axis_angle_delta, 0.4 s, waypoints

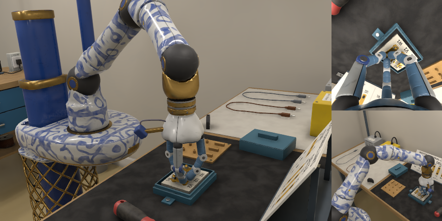R 568 -184 48, 0 0 -100, -27 96 0, 6, tips 0 -11 147, 10 6 147, -10 6 146. Base. Camera 900 -715 402, -55 78 -31, 83 56 -5

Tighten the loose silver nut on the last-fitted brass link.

position: 0.0 0.1 -0.3; rotation: 0.00 0.00 -1.00 30.2; gripper: 0.0; thumb: 0.0 0.7 -0.3; index: -0.8 -0.5 -0.4; middle: 0.7 -0.5 -0.4
base: 0.0 0.0 0.0
